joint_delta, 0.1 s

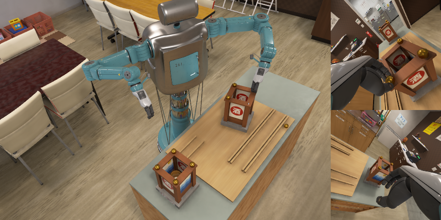R joints 110 89 -91 132 75 -73 45, 401 -360 1155, 0 0 -100, 100 0 0, 35, tips 15 22 124, 24 72 125, 7 71 125. L joints 94 74 -97 109 102 -48 -23, 452 296 1055, 0 -1 -100, -62 79 -1, 15, tips 15 -32 124, 24 -64 125, 6 -60 125. Torso joints 384. Base. Camera 1278 -567 2101, -65 22 -73, 42 90 -10

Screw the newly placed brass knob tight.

R500501500500500500500501t500500500i499500500m500500500 L500497501496507492487485t499473489i497516494m500510495 B500500500
